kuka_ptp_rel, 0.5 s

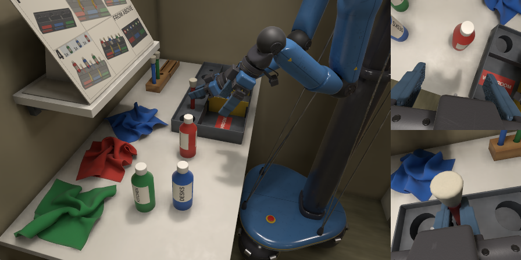R joints -53 9 79 -53 -58 70, 512 110 109, 85 -1 -53, 0 -100 1, 17. L joints 30 -18 144 9 -100 -17, 358 336 234, 46 8 -88, 17 -99 0, 94. Torso joints 767. Base. Camera 275 1080 704, 18 -77 -62, -97 -25 3

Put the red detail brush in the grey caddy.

R: PTP_REL {A1 0.11, A2 0.55, A3 -2.64, A4 -0.92, A5 1.26, A6 1.83}
R: GRIP(0.0)
L: PTP_REL {A1 -0.10, A2 0.33, A3 -0.34, A4 -0.06, A5 -0.09, A6 0.09}
